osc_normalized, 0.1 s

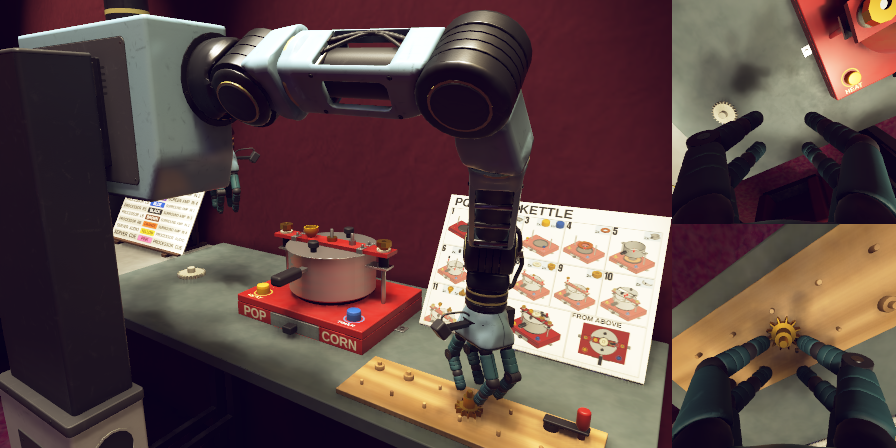R 273 -478 868, -1 1 -100, 51 86 0, 26, tips 19 -21 130, 19 21 130, -19 22 130, -19 -21 130. L 407 215 1052, 0 1 -100, -50 -86 -1, 41, tips 18 28 131, 19 -29 131, -19 -28 131, -19 28 131. Base. Camera -400 -687 1301, 79 56 -25, 57 -82 -1

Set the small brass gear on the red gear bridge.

[0.002, 0.002, -0.004, 0.000, 0.000, 0.000, 0.71, 0.000, 0.000, 0.000, 0.000, 0.000, 0.000, 0.000, 0.000, 0.000, 0.000, 0.000, 0.000, 0.000, 0.000, 0.000, 0.000, 0.000, 0.000, 0.28, 0.000, 0.000, 0.000, 0.000, 0.000, 0.000, 0.000, 0.000, 0.000, 0.000, 0.000, 0.000, 0.000, 0.000, 0.000]
